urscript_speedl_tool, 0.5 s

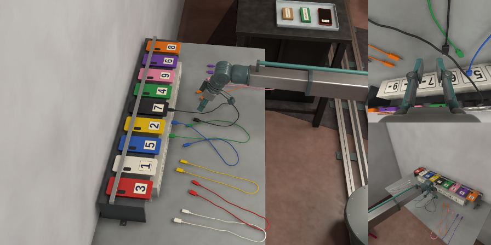R 78 1373 1312, -32 94 13, -39 0 -92, 25. Base. Camera 1434, 0 75 66, 100 0 0

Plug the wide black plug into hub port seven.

speedl(in_tool([-0.025, 0.050, 0.063, -0.03, 0.07, -0.09]), a=5)
rq_move(199)
set_base([0.000, 0.000, 0.000])
